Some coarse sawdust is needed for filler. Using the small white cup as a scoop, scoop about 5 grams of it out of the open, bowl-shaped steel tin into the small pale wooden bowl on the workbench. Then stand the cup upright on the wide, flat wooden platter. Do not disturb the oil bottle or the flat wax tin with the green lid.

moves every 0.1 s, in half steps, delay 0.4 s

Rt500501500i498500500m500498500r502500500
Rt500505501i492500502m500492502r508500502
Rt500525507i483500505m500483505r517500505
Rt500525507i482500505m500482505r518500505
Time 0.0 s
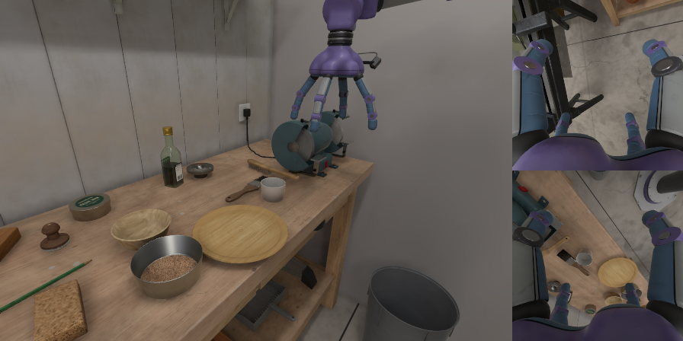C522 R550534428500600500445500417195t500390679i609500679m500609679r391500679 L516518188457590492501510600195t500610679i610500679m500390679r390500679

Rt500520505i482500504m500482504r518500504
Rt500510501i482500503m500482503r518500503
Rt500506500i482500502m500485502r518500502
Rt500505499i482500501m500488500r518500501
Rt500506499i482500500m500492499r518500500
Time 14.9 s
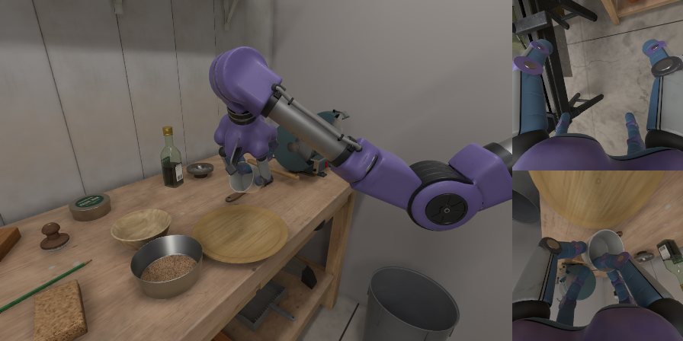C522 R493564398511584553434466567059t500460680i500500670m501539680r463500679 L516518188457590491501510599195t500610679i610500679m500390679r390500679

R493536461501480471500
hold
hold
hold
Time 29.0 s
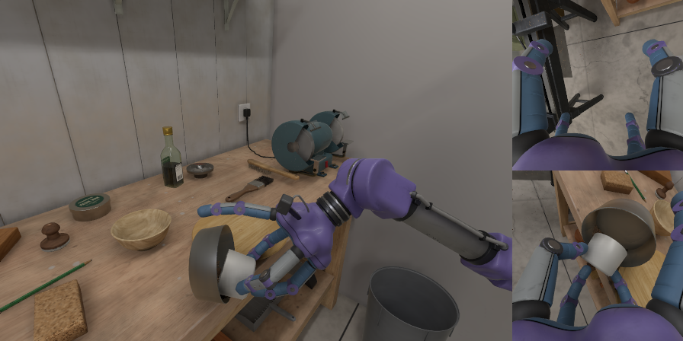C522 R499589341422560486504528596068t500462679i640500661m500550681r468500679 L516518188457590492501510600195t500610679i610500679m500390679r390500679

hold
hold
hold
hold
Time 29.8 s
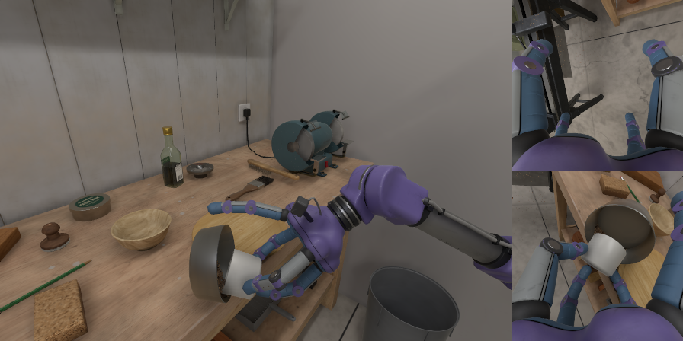C522 R500589341420558485503528596068t500462679i640500661m499550681r468500679 L516518188457590492501510600195t500610679i610500679m500390679r390500679

hold
hold
hold
hold
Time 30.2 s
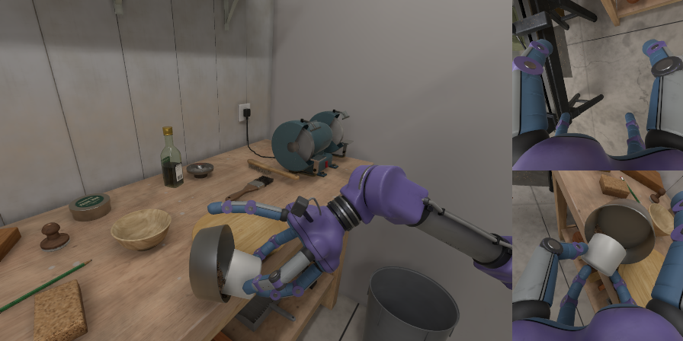C522 R500589341420558485503528596068t500462679i640500661m499550681r468500679 L516518188457590492501510600195t500610679i610500679m500390679r390500679

hold
hold
hold
hold
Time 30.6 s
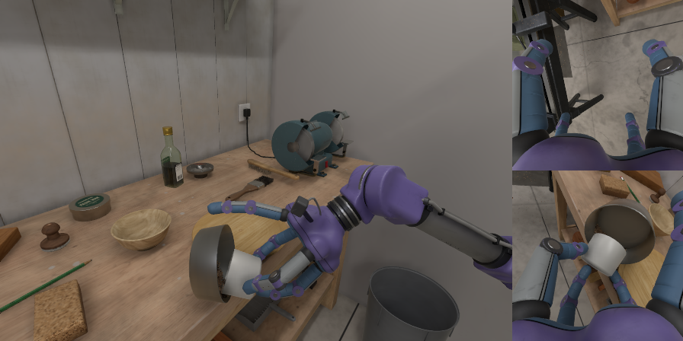C522 R500589341420558485503528596068t500462679i640500661m499550681r468500679 L516518188457590492501510600195t500610679i610500679m500390679r390500679

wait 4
R504498498504502485500
R506496499506502471500
R496494500505502469500
R486496502503502474500
R477498502504502485500
R472498502506500493500
R471500500
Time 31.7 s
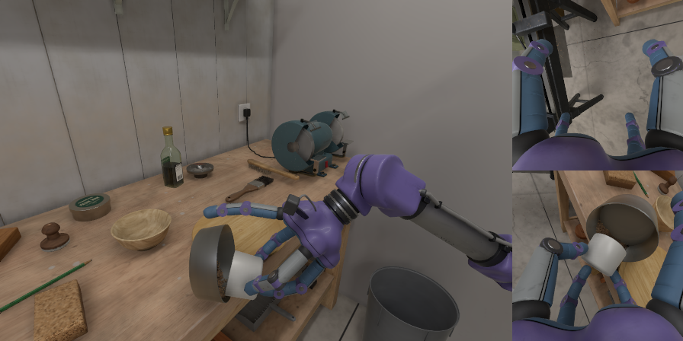C522 R500589341430570488508524597068t500462679i640500661m499550681r468500679 L516518188457590492501510600195t500610679i610500679m500390679r390500679

R472502502
R474502501
R475502503501500502500
R481502502501500511500
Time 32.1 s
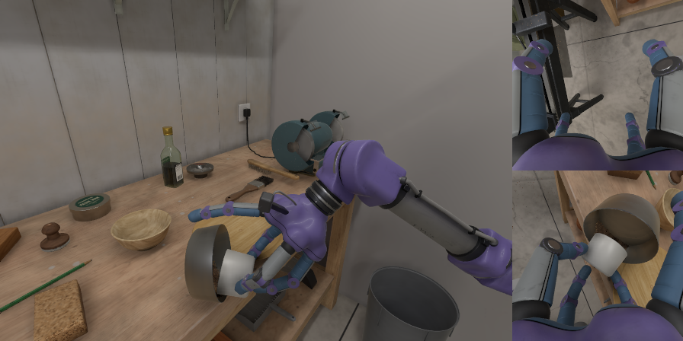C522 R495588341435575490510521597068t500462679i640500661m500550681r468500679 L516518188457590492501510600195t500610679i610500679m500390679r390500679

R489504501501500520500
R500506500502500528500
R506506499503500534500
R509504500502500537500
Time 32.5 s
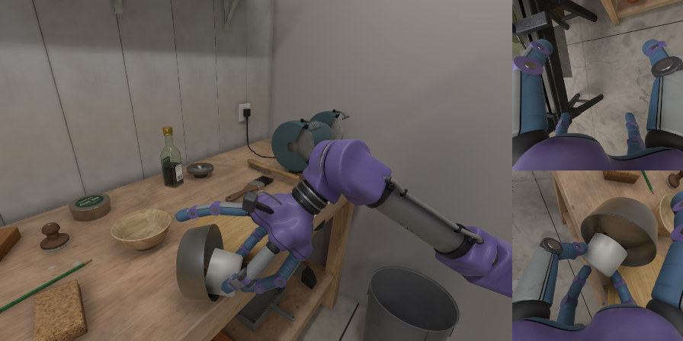C522 R490588342433573490509521597068t500462679i640500661m500550681r468500679 L516518188457590492501510600195t500610679i610500679m500390679r390500679

R509502500502500537500
R509496500502502537500
R508490498503502539500
R506484499503500539500
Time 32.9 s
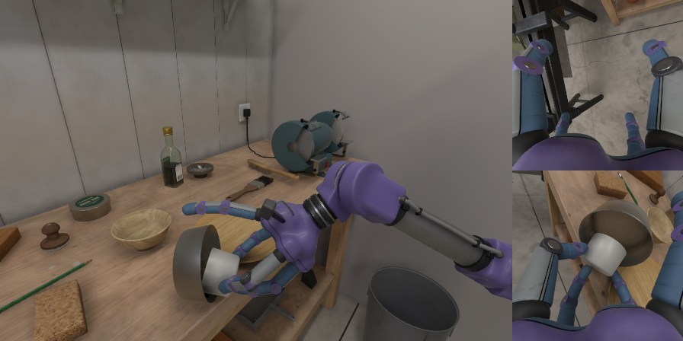C522 R490589342418557491504521598068t500462679i640500661m499550681r468500679 L516518188457590492501510600195t500610679i610500679m500390679r390500679

R509482500502500537500
R521482499502500537500
R532486498502500532500
R530500499499500507500
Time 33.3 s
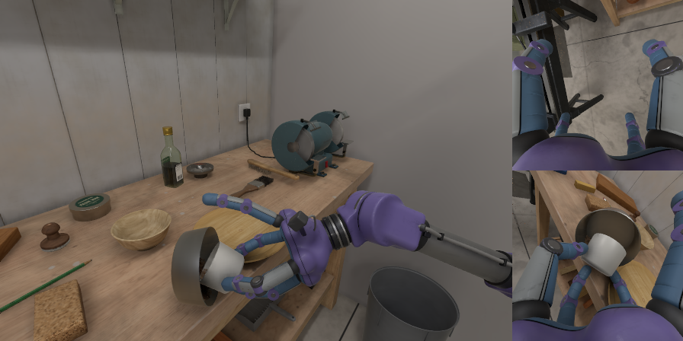C522 R491586341406533493499519598068t500462679i640500661m499550681r468500679 L516518188457590492501510600195t500610679i610500679m500390679r390500679

R521512499497498479500
R515514499497498466500
R513514500495498462500
R512512501495498462500
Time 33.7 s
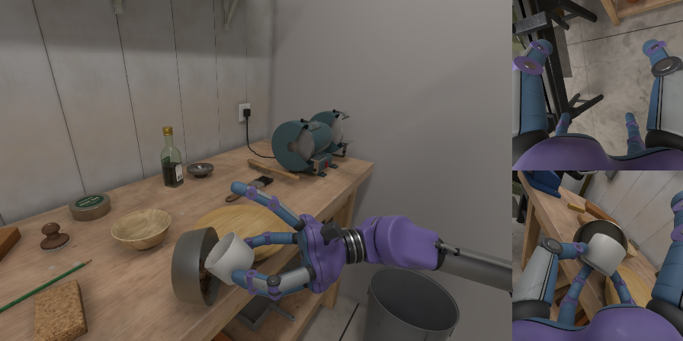C522 R496583341402516493496518598068t500462679i640500661m499550681r468500679 L516518188457590492501510600195t500610679i610500679m500390679r390500679

R507510501496500464500
R507506501496500464500
R504504500494500465500
R503502501496500478500
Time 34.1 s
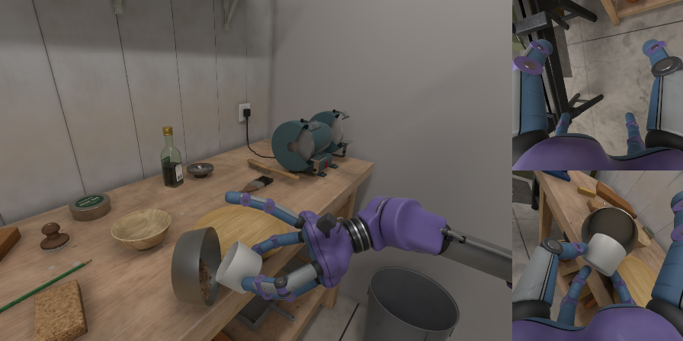C522 R499587341408537491499521598068t500462679i640500661m499550681r468500679 L516518188457590492501510600195t500610679i610500679m500390679r390500679

hold
hold
hold
hold
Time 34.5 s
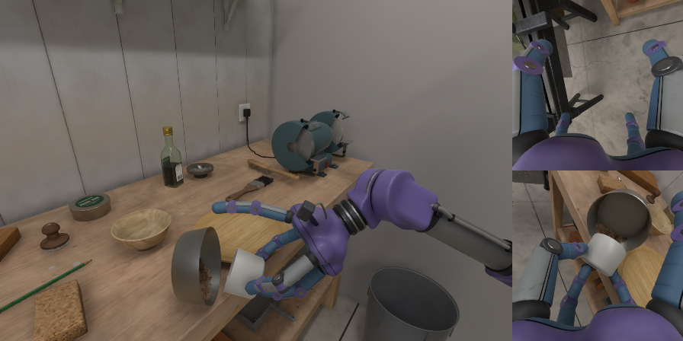C522 R501589341420559489505525597068t500462679i640500661m499550681r468500679 L516518188457590492501510600195t500610679i610500679m500390679r390500679

hold
hold
hold
hold
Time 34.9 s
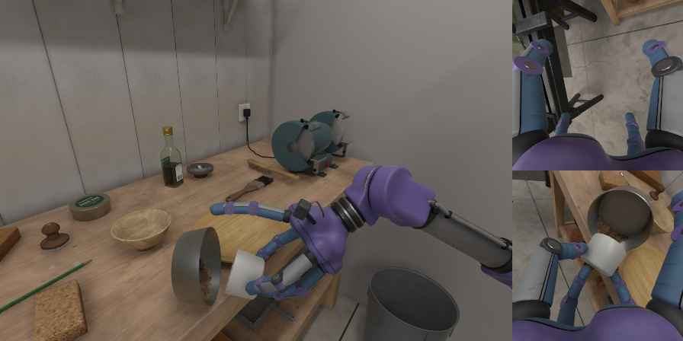C522 R501589341420560489505525597068t500462679i640500661m499550681r468500679 L516518188457590492501510600195t500610679i610500679m500390679r390500679

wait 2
R472496493500496487500
R449494486501494473500
R451490490501496471500
R471492496501498475500
R479496501504500485500
R472500502
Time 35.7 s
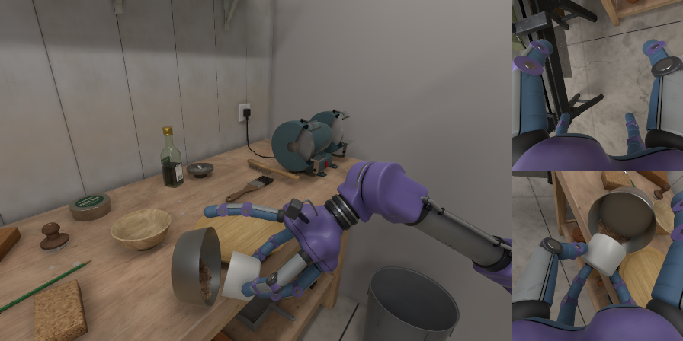C522 R496589340427567487505524597068t500462679i640500661m499550681r468500679 L516518188457590492501510600195t500610679i610500679m500390679r390500679

R471500500502500499500
R474500501
R485500501
R494500501
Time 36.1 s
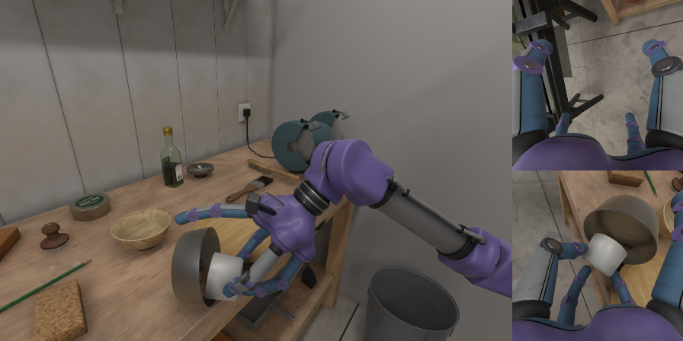C522 R490588339435575488507522597068t500462679i640500661m499550681r468500679 L516518188457590492501510600195t500610679i610500679m500390679r390500679

hold
hold
hold
hold
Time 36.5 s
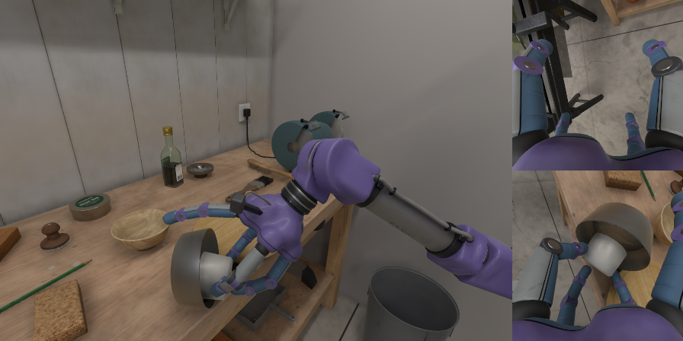C522 R486588339435575488507521597068t500462679i640500661m500550681r468500679 L516518188457590492501510600195t500610679i610500679m500390679r390500679

hold
hold
hold
hold
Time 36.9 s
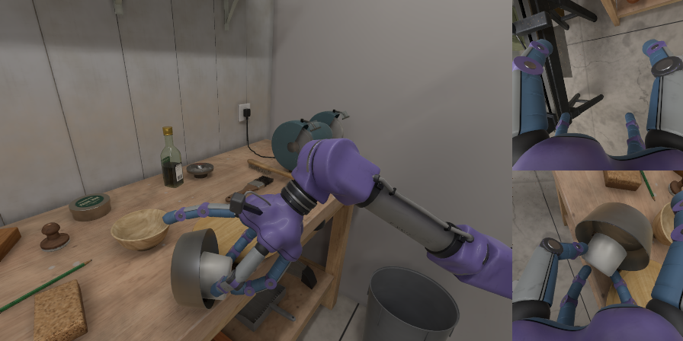C522 R486588340435575488507521597068t500462679i640500661m500550681r468500679 L516518188457590492501510600195t500610679i610500679m500390679r390500679

hold
hold
hold
hold
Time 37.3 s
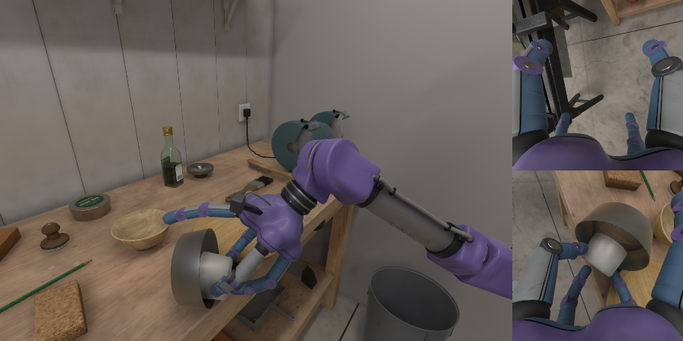C522 R486588340435575488507521597068t500462679i640500661m500550681r468500679 L516518188457590492501510600195t500610679i610500679m500390679r390500679

hold
hold
hold
hold
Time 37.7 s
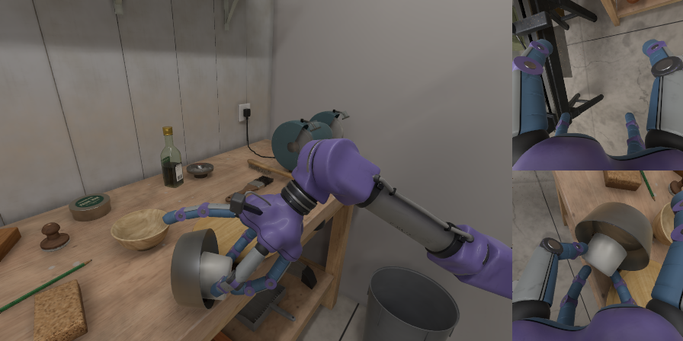C522 R486588339435575488507521597068t500462679i640500661m500550681r468500679 L516518188457590492501510600195t500610679i610500679m500390679r390500679

hold
hold
hold
hold
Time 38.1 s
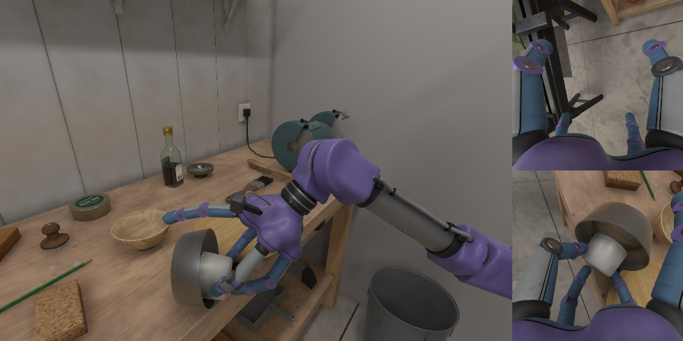C522 R486588339435575488507521597068t500462679i640500661m500550681r468500679 L516518188457590492501510600195t500610679i610500679m500390679r390500679

hold
hold
hold
hold
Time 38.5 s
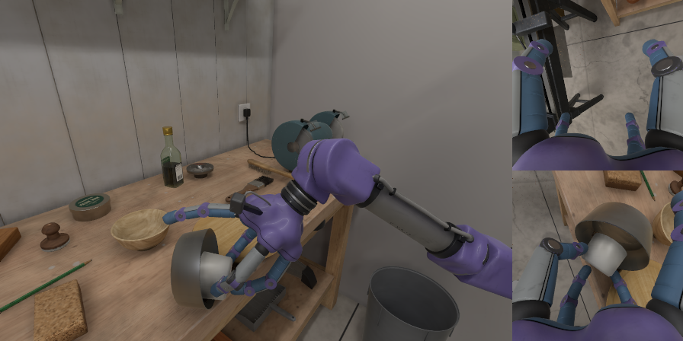C522 R486588339435575488507521597068t500462679i640500661m500550681r468500679 L516518188457590492501510600195t500610679i610500679m500390679r390500679

hold
hold
hold
hold
